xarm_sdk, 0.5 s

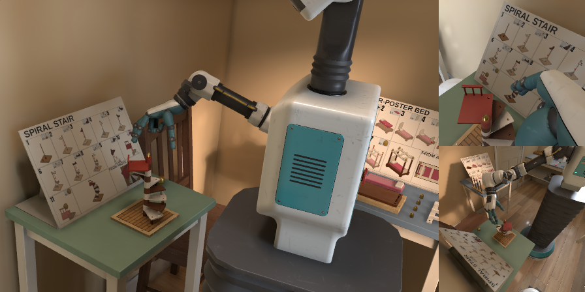R 486 -369 243, -6 45 -89, 99 13 0, 96, tips 15 -13 123, 23 104 125, 6 106 125, -10 40 66, -21 39 59. Base. Camera -84 852 872, 26 -87 -42, -94 -33 10
arm.set_servo_cartesian([486.5, -368.7, 243.1, -179.7, -26.9, 97.4])
arm.set_gripper_position(850)
arm.move_thumb(15.3, -12.5, 122.7)
arm.move_index(23.2, 104.2, 124.8)
arm.move_middle(6.4, 105.9, 125.1)
arm.move_ring(-9.6, 40.2, 66.1)
arm.move_little(-21.2, 39.2, 59.1)
base.move(0.0, 0.0, 0.0)

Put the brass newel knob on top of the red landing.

arm.set_servo_cartesian([493.7, -416.8, 213.2, -179.9, -22.1, 93.9])
arm.set_gripper_position(484)
arm.move_thumb(15.5, 16.8, 124.4)
arm.move_index(23.7, 84.1, 125.2)
arm.move_middle(6.3, 82.1, 125.1)
arm.move_ring(-9.7, 40.4, 65.6)
arm.move_little(-21.0, 39.2, 59.1)
base.move(0.0, -0.1, 0.0)
